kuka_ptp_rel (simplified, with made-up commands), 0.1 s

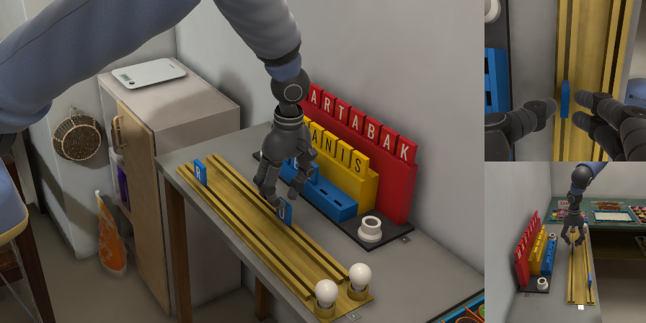R joints -22 130 2 122 -50 19 -27, 574 -530 87, -1 0 -100, -97 26 1, 19, tips 0 -21 177, 15 20 178, -15 20 178. Torso joints 570. Camera -241 -1166 841, 61 57 -54, 68 -73 0

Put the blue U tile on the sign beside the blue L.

PTP_REL {A1 -0.70, A2 -0.19, A3 0.08, A4 -0.05, A5 0.29, A6 -0.59, A7 0.02}
GRIP(9.3)
SET_thumb({thumb_x 0.0, thumb_y 1.0, thumb_z 0.0})
SET_index({index_x 0.0, index_y -1.0, index_z 0.0})
